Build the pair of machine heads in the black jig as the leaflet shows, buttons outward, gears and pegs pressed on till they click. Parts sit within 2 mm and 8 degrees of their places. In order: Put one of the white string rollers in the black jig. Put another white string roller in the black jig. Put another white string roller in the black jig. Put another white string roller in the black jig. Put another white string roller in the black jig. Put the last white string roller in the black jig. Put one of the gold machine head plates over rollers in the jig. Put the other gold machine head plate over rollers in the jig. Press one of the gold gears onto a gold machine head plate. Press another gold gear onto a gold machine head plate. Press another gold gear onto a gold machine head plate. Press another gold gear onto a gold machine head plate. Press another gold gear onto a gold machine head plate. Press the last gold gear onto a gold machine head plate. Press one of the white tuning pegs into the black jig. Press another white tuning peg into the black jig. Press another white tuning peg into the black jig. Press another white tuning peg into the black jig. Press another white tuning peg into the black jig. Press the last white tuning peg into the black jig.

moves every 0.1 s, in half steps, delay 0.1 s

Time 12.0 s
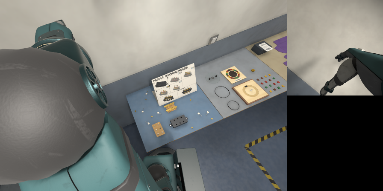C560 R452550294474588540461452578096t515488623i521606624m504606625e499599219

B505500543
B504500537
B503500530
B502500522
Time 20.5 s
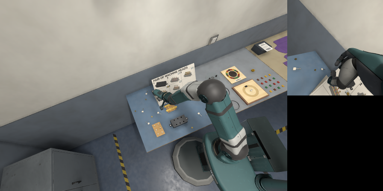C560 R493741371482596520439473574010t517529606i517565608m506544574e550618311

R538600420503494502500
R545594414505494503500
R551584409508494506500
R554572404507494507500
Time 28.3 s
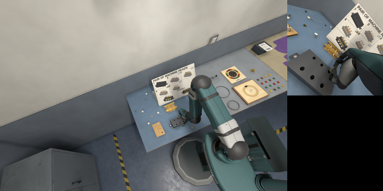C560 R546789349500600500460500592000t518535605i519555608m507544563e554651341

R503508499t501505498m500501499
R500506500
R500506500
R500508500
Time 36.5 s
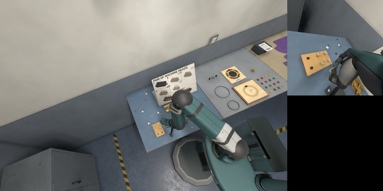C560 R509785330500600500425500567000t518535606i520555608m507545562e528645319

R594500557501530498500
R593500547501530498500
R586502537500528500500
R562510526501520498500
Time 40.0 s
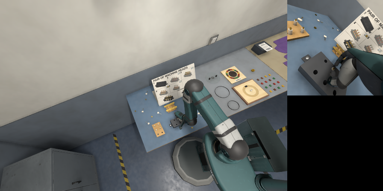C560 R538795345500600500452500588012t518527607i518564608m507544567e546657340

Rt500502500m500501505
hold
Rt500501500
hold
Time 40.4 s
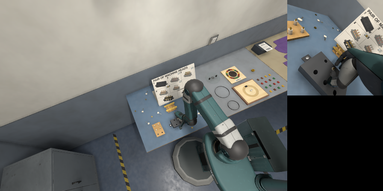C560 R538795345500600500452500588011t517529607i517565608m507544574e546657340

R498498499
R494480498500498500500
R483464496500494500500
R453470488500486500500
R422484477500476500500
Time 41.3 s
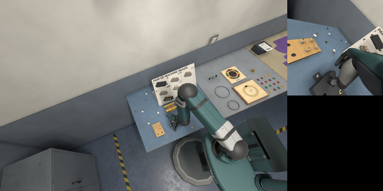C560 R519789339500600500434500575011t517529607i517565608m507544574e534649328

R417500448500474500500
R428502450500478500500
R450508462499486502500
R472516477499492502500
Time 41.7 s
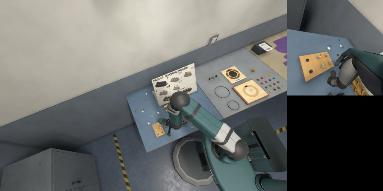C560 R500790328500600500420500560011t517529607i517565608m507544574e522649315

R486516488
R494512494500498500500
R499508497
hold
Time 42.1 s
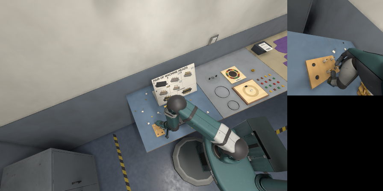C560 R497793325500600500418500557011t517529607i517565608m507544574e520652314

hold
hold
R500508500
R500516500
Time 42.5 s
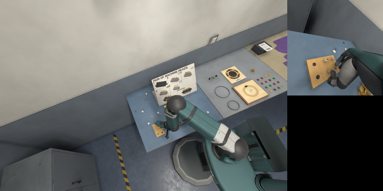C560 R497793325500600500418500557011t517529607i517565608m507544574e520652314

R500522500
R502524501
R500518500
R500514500
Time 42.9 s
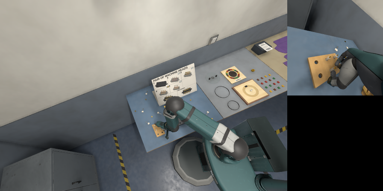C560 R497798325500600500418500557011t517529607i517565608m507544574e519657315

hold
hold
Rt500505500i500495500
hold
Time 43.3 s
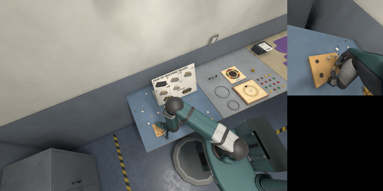C560 R497799325500600500418500557010t517529607i518564608m507544574e518658316

Ri500495500
Ri501495500
Rt500501500i501495500
Rt500502500i501495500
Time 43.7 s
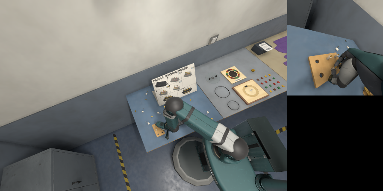C560 R497799325500600500418500557003t517534607i518558608m507544574e518658316

Rt500503500i500495500
Rt500500499i500499499
Rt501502497i501497497m500500498
Rt501504496i501496496m500500497
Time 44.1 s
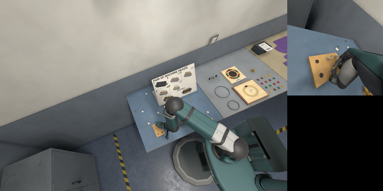C560 R497799325500600500418500557001t517534607i519556608m507544574e518658316

hold
Rt500505499i500494498m500500497
Ri501494498m500500497
Rm500500497
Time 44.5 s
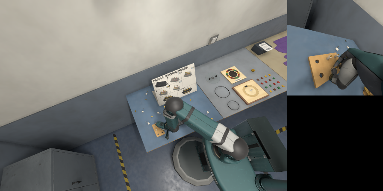C560 R497799325500600500418500557000t518535606i519555608m507544570e518658316

Rt501505498m500500497
hold
Rm500500497
R500498500
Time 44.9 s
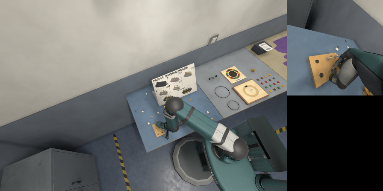C560 R497799325500600500418500557000t518535606i519555608m507544567e518658316

R500486500m500500497
R500468500
R502448501
R510438507500504500500m500501499
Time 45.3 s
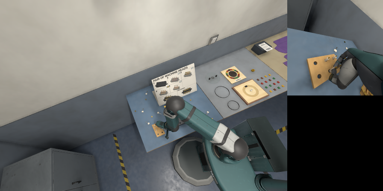C560 R497794326500600500418500557000t518535606i519555608m507544564e519655315

R537452524500512500500
R565472543500520500500
R583488552500526500500
R593498552500530500500
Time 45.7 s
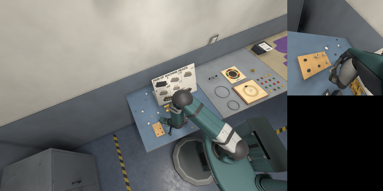C560 R510785333500600500427500568000t518535606i519555608m507545563e529644321

R594500546500528500500
R588502537501526498500
R566510527501520498500
R542516516501512498500
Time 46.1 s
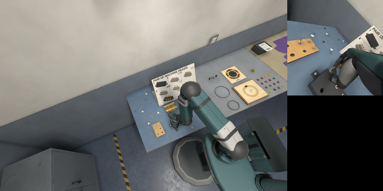C560 R526785340500600500440500580000t518535606i519555608m507545563e538645329

R521516509
R508514503500502500500
hold
hold
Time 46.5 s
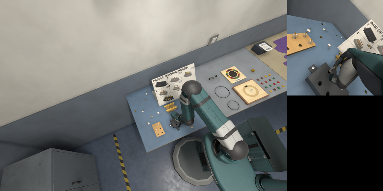C560 R530789342500600500443500582000t518535606i519555608m507545563e540649333

R502500501
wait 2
R499502502
R499506502
R500508500
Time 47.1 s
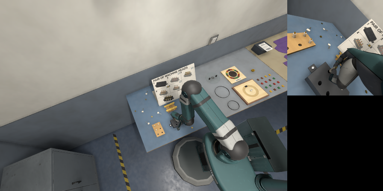C560 R530789342500600500443500582000t518535606i519555608m507545563e540650334

R500508500
R500506500
R500506500
R500506500
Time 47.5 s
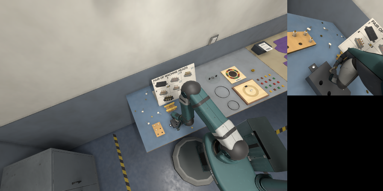C560 R530791342500600500443500582000t518535606i519555608m507545563e540651334

R500506500
hold
hold
hold
R500506500
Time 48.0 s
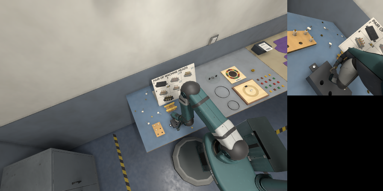C560 R530792342500600500443500582000t518535606i519555608m507545563e540653334

R501512498
R503514499500500500500
R503516499t500503498i501496497
Rt500501499i500498499
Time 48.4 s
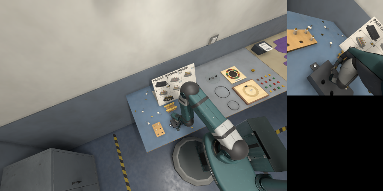C560 R530794342500600500443500583000t518535606i519555608m507545563e539656335

Rt500499500i500501500
Rt500497500i500503500
Rt500494501i500505500
Rt500493500i499510500m500499505
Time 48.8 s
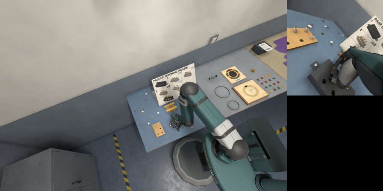C560 R530795342500600500443500583003t518533606i519557608m507545563e539656335

Rt500496500i499507500m500499506
Rt500499500m499500506
Rt500501500m499500506
Rm500499505
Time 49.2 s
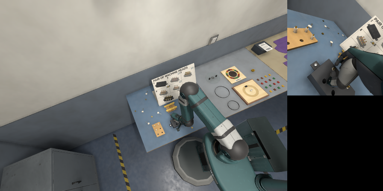C560 R530795342500600500443500582012t518528606i518565608m506544569e539656336

Rt500501500m500499504
hold
hold
R494480498500498500500
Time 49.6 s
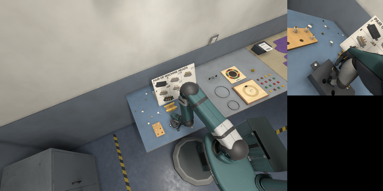C560 R530795342500600500443500582011t518529606i518565608m506543574e539656336

R482462495500494500500
R451468487500486500500
R421484479500478500500
R406496469500474500500
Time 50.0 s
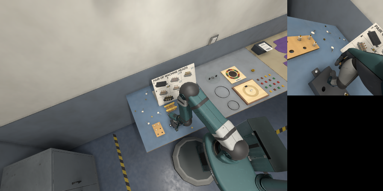C560 R520789339500600500435500576011t518529606i518565608m506543574e534649328

R403498462500472500500
R406498454500472500500
R409500449499474502500
R415500447499476502500
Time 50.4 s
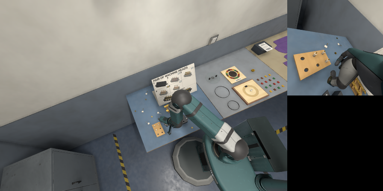C560 R502789332500600500422500563011t518529606i518565608m506543574e526648320

R426502449499478502500
R449510461499486502500
R470516476500492500500
R486516488500496500500
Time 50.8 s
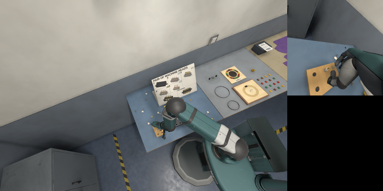C560 R489791323500600500415500552011t518529606i518565608m506543574e518649310

R496512495
hold
R499502497
hold
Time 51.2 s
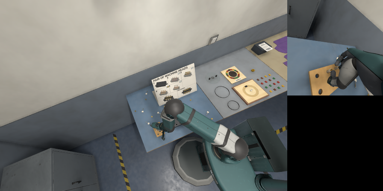C560 R488793322500600500414500551011t518529606i518565608m506543574e517652309

hold
R500508500
R500518500
R500522500
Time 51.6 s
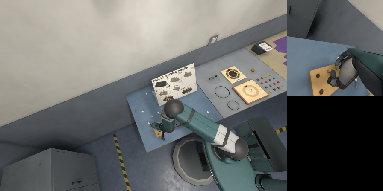C560 R488795322500600500414500551011t518529606i518565608m506543574e516654310

R500524500
R500520500
R501514498
R500506500
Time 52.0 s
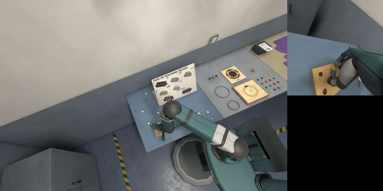C560 R488799322500600500414500551011t518529606i518565608m506543574e515658310

hold
hold
Rt500505500i500495500
hold
Ri501495500
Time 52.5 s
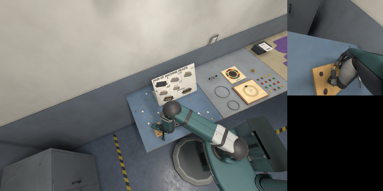C560 R488799322500600500414500551007t518531606i518563608m506543574e515658310

Ri501495500
Rt500501500i501495500
Rt500502500i500495500
Rt500503500i500495500
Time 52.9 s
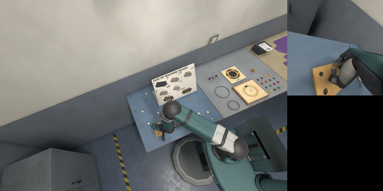C560 R488799322500600500414500551001t518534607i519557608m506543574e515658310

Rt500500499i500499499
Rt501502498i501497497m500500498
Rt501504497i501495496m500500497
Rm500500497
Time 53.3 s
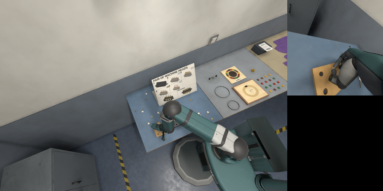C560 R488799322500600500414500551000t518534606i519556608m506543573e515658310

Rt500505498i501494498m500500497
Rm500500497
Rm500500497
Rm500500497
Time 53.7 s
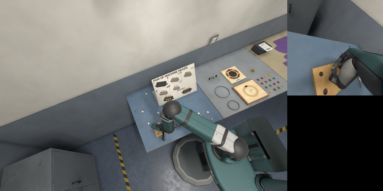C560 R488799322500600500414500551000t518535606i519555608m506543569e515658310

R501498498
R501486498m500500497
R500470500
R502452501
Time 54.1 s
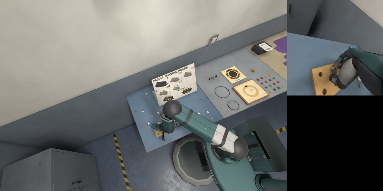C560 R488797322500600500414500551000t518535606i519555608m506543566e515657310

R507444504500502500500m500501498
R531452518500508500500
R558468536500516500500
R577484546500522500500
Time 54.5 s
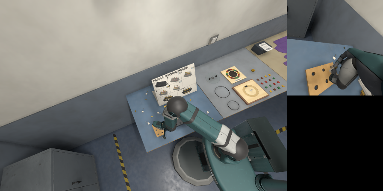C560 R493786324500600500416499555000t518535606i519555608m506544563e520647310

R587496546500524500500
R594500543500526500500
R597500538498526499500
R601500533499526497500
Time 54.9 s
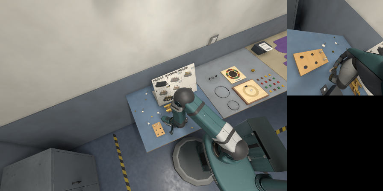C560 R512785334499600500428500570000t518535606i519555608m506544563e529645320

R602500527501528498500
R605500519500528500500
R604500513500528500500
R597502506501528498500
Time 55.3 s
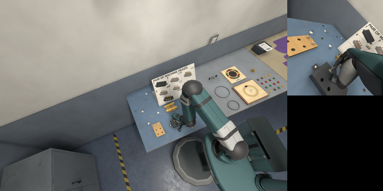C560 R533785338500600500445500583000t518535606i519555608m506544563e540646331

R588504501501526498500
R563510499501518498500
R537516498501510498500
R516516501
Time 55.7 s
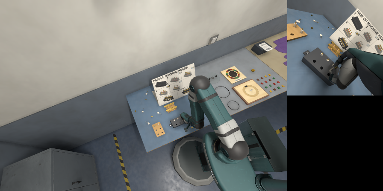C560 R549787338500600500459500591000t518535606i519555608m506544563e552650340

R506514502
hold
hold
hold
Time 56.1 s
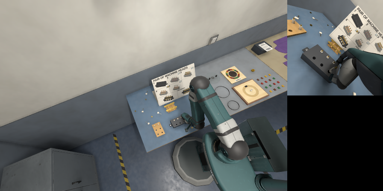C560 R550789338500600500460500591000t518535606i519555608m506544563e553654342

R500504500
R500506500
R500508500
R500508500
R499506502
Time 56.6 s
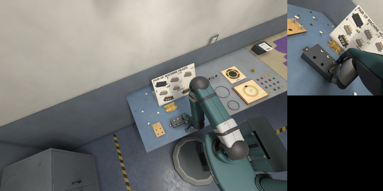C560 R551790338500600500460500591000t518535606i519555608m506544563e553656343

R499506502
R500506500
R500506500
hold
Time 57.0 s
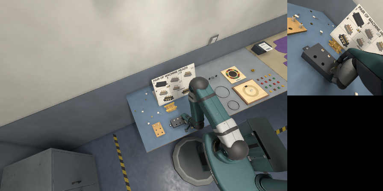C560 R550791338500600500460500591000t518535606i519555608m506544563e553657343

hold
hold
R501504498
R501510498
R501516498
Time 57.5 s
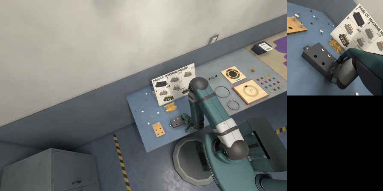C560 R550792338500600500460500591000t518535606i519555608m506544563e552658343

R501516498t500504498i500496497
R501510498t500501499i500498499
Rt500499500i500501500
Rt500496501i500503500
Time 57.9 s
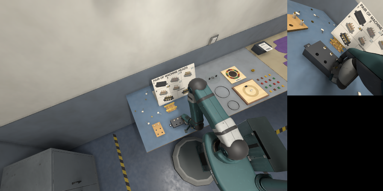C560 R551795338500600500460500591000t518535606i519555608m506544563e552661344

Rt500494501i500505500
Rt500493501i499510500m500499505
Rt500497500i499511500m500499507
Ri499509500m500499507
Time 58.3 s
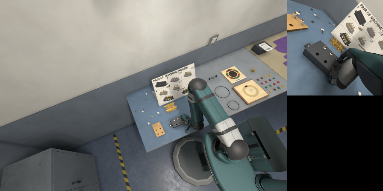C560 R551795338500600500460500591009t518529607i518561608m506544564e552661344

Rt500501499m500500506
R499500502t500501500i499503500
hold
Rm500500501
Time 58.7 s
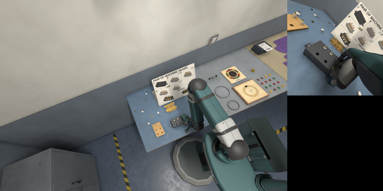C560 R551795338500600500460500591012t518528606i518567607m506543573e552661344

Ri499501501m500500501
R499498502
R493480503i500500501
R481464507500496500500
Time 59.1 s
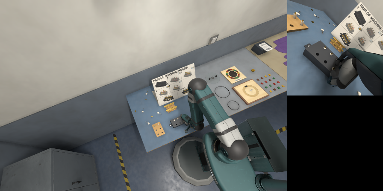C560 R550794338500600500460500591012t518529607i517568608m506543574e552661344

R452470511500486500500i500498500
R421484515498478499500i500498500
R403494513498476499500i500498500
R396498508500474500500
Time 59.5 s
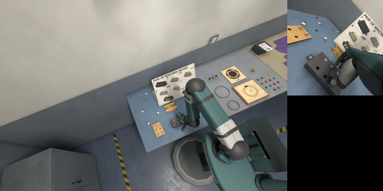C560 R535789341500600500447500585011t518529607i517566608m506543574e543650336

R397500499500474500500
R397498492499476502500
R396498487499476502500
R396500479502476501500
